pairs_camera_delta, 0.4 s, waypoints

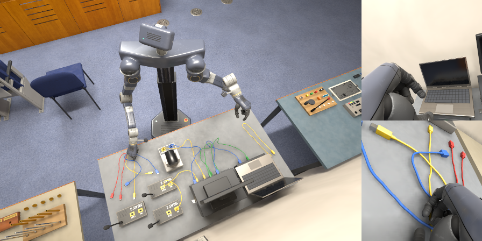R -365 282 1505, 0 43 90, -20 88 -42, 9, tips 17 29 106, 18 64 107, 6 43 74, -10 40 66, -22 39 60. L 368 -18 1115, 4 80 60, -74 -38 56, 14, tips 15 -27 124, 15 -67 126, 7 -43 74, -10 -40 66, -21 -39 60. Base. Camera 1477, 0 -43 -90

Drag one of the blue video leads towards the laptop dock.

R: position x=+0 y=+1 z=+2 rotation rx=+0.2 ry=+0.0 rz=+0.0 grip=-7 thumb thumb_x=+0 thumb_y=+5 thumb_z=+0 index index_x=+0 index_y=-4 index_z=+1 middle middle_x=+0 middle_y=+0 middle_z=+0 ring ring_x=+0 ring_y=+0 ring_z=+0 little little_x=+0 little_y=+0 little_z=+0 | L: position x=+0 y=+1 z=+0 grip=+1 thumb thumb_x=+0 thumb_y=+0 thumb_z=+0 index index_x=+0 index_y=+0 index_z=+0 middle middle_x=+0 middle_y=+0 middle_z=+0 ring ring_x=+0 ring_y=+0 ring_z=+0 little little_x=+0 little_y=+0 little_z=+0 | base forward=+0 left=+0 turn_left=+0.0
